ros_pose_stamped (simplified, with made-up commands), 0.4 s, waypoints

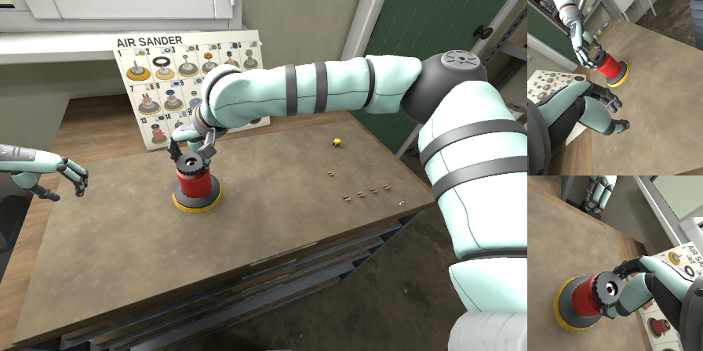R 559 -32 129, 0 0 -100, 71 71 0, 53, tips 7 8 104, 21 74 105, 5 75 105. L 549 200 121, 0 0 -100, -17 99 0, 24, tips 13 -21 105, 20 -58 105, 6 -57 105. Base. Head -21 36. Camera 196 -31 477, 60 -29 -74, -35 -93 8
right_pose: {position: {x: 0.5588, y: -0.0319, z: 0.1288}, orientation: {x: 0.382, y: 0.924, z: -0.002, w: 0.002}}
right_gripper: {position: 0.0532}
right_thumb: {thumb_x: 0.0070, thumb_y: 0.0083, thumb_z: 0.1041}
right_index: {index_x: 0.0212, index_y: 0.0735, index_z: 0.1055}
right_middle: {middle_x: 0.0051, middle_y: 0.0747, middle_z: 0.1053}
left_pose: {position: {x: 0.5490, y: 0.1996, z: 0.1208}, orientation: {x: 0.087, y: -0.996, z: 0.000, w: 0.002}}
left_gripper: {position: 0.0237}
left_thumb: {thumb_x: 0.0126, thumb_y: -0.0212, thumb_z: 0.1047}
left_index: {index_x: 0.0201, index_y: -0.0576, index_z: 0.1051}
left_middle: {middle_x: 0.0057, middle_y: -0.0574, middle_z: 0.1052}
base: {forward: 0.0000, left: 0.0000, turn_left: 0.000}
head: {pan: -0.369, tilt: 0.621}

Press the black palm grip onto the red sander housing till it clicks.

right_pose: {position: {x: 0.5583, y: -0.0316, z: 0.1415}, orientation: {x: 0.382, y: 0.924, z: -0.002, w: 0.001}}
right_gripper: {position: 0.0380}
right_thumb: {thumb_x: 0.0088, thumb_y: 0.0291, thumb_z: 0.1012}
right_index: {index_x: 0.0196, index_y: 0.0646, index_z: 0.1055}
right_middle: {middle_x: 0.0053, middle_y: 0.0620, middle_z: 0.1034}
left_pose: {position: {x: 0.5489, y: 0.1997, z: 0.1204}, orientation: {x: 0.087, y: -0.996, z: 0.001, w: 0.002}}
left_gripper: {position: 0.0233}
left_thumb: {thumb_x: 0.0128, thumb_y: -0.0215, thumb_z: 0.1043}
left_index: {index_x: 0.0200, index_y: -0.0570, index_z: 0.1050}
left_middle: {middle_x: 0.0056, middle_y: -0.0572, middle_z: 0.1051}
base: {forward: 0.0000, left: 0.0001, turn_left: 0.000}
